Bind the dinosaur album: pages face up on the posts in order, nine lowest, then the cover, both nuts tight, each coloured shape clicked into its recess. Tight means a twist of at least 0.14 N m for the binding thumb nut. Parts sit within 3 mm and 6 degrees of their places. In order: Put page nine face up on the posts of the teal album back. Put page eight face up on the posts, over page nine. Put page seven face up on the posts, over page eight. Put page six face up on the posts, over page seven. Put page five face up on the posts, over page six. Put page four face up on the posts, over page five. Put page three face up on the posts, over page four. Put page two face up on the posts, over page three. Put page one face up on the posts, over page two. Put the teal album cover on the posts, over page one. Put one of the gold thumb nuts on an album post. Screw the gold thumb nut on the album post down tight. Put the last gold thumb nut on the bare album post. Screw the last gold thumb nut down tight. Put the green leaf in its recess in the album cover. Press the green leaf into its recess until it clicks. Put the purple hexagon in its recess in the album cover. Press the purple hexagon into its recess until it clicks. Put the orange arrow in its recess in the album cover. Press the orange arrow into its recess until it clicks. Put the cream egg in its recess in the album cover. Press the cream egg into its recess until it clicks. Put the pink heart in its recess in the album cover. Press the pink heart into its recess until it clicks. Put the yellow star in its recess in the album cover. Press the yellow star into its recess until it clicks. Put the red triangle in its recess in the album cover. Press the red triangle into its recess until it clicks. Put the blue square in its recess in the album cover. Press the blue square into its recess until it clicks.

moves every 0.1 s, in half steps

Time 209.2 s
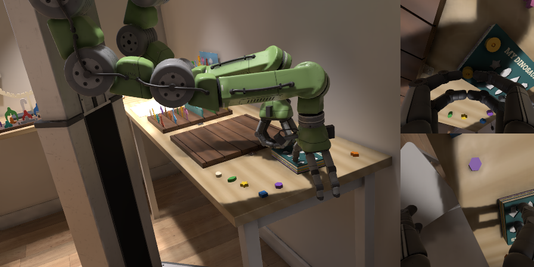C519 R555611454501600505495495600126t519406633i518594633m482594633r482406634e479536447 L541607500492599489583500444017t519517631i518484631m482492628r482508628e474548534

L512496493500408500500t500504500i500495500m500492501r500508501
L515496496500390500500t500502500i500498500m500491502r500508502
L516498498499384498500i500499499m500492502r500507502
L517498502499382498500m500495502r500504502
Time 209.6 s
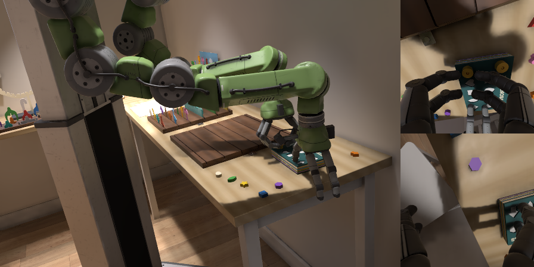C519 R555611454501600505495495600126t519406633i518594633m482594633r482406634e479536447 L545607499503599486598500521022t519519631i518481631m482484629r482516629e471547535

L515498506498382501500r500503501
L513500510498382501500
L510502513500382500500
L508500514500382500500
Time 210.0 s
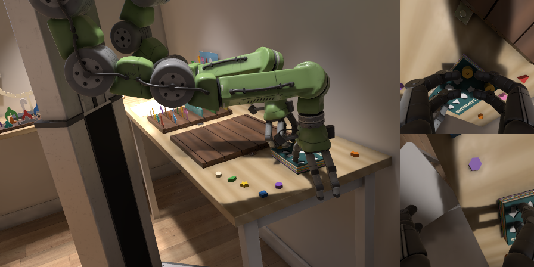C519 R555611454501600505495495600126t519406633i518594633m482594633r482406634e479536447 L547607501512599492555500583022t519519631i518481630m482482630r482518630e469545536

L505500516500382500500
L502498516500382500500
L498498517500380500500
L492500516500380500500
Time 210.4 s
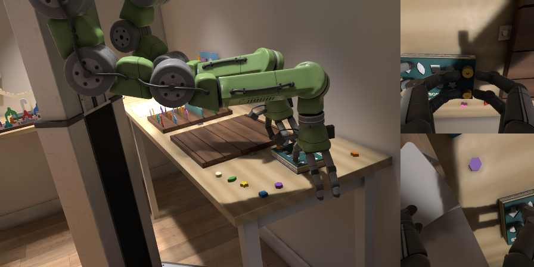C519 R555611454501600505495495600126t519406633i518594633m482594633r482406634e479536447 L548607505514599504471500596022t519519631i518481630m482482630r482518630e470542535

L488500514500382500500
L487500513500382500500
L486500508500382500500
L484500505500380500500
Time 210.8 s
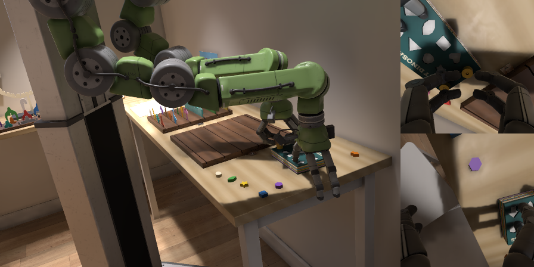C519 R555611454501600505495495600126t519406633i518594633m482594633r482406634e479536447 L545607508504599513404500529022t519519631i518481630m482482630r482518630e473538534

Rm500493505 L481500502498380501500
L482500499498380501500e513494494
L483498495500382500500e512500496
L485498491500382500500e512500498
